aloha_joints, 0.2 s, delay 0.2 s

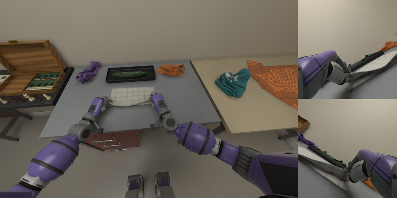R joints 33 32 -56 101 -66 -39 101, 502 -54 832, 71 21 -68, 67 13 73, 0, tips 15 42 125, 24 48 125, 8 52 126, -10 43 55. L joints 14 38 -21 96 42 10 -2, 503 207 831, 68 -31 -66, -66 13 -74, 0, tips 16 -43 124, 23 -50 126, 6 -42 123, -10 -44 55. Torso joints 464. Base. Head -5 55. Camera 143 -6 1341, 57 -5 -82, -9 -100 0
[0.247, 0.671, -0.363, 1.682, 0.740, 0.178, -0.040, 0.00, 0.016, -0.043, 0.124, 0.023, -0.050, 0.126, 0.006, -0.042, 0.123, -0.010, -0.044, 0.055, 0.573, 0.562, -0.982, 1.754, -1.158, -0.677, 1.768, 0.00, 0.015, 0.042, 0.125, 0.024, 0.048, 0.125, 0.008, 0.052, 0.126, -0.010, 0.043, 0.055, 0.464, 0.000, 0.000, 0.000, -0.086, 0.958]

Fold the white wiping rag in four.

[0.264, 0.669, -0.373, 1.667, 0.739, 0.180, -0.035, 0.00, 0.018, -0.070, 0.110, 0.019, -0.035, 0.119, 0.005, -0.033, 0.117, -0.010, -0.044, 0.055, 0.581, 0.555, -0.979, 1.736, -1.162, -0.667, 1.777, 0.00, 0.019, 0.073, 0.110, 0.019, 0.034, 0.118, 0.004, 0.037, 0.117, -0.010, 0.042, 0.056, 0.464, 0.000, 0.000, 0.000, -0.086, 0.958]
